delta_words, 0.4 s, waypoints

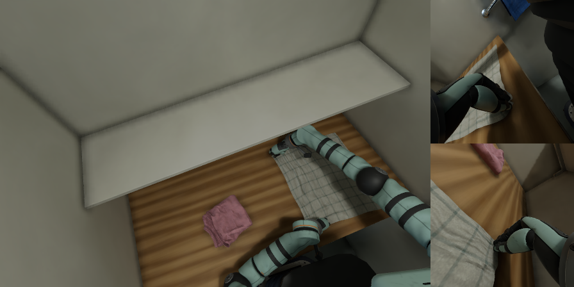R 175 990 516, -6 99 15, -99 -3 -15, 0, tips 12 35 106, 18 41 105, 3 40 106. L 292 989 181, 0 100 0, -84 0 -54, 1, tips 12 -31 106, 18 -45 106, 3 -44 106. Base. Camera 1003, -9 85 52, 99 11 0

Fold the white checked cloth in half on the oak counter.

R right 1 down 3 tipaway 0t505536479i496476486m502487492 L down 3 ccw 1 close 1t503475489i499516493m501509495 B500501500
